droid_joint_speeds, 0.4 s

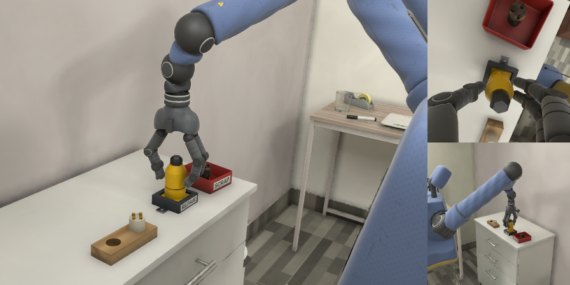R joints 132 16 -124 114 -56 30 -21, 661 -3 80, -2 -1 -100, -91 -42 2, 57, tips 0 -40 177, 15 39 178, -15 39 178. Torso joints 460. Base. Camera -102 736 553, 62 -71 -34, -74 -67 7

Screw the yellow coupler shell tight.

[0.14, -0.11, -0.18, 0.02, 0.20, 0.04, -1.82, 0.63, 0.000, 0.000, 0.000, 0.000, 0.000, 0.000, 0.000, 0.000, 0.000, -0.003, 0.000, 0.000, 0.000]
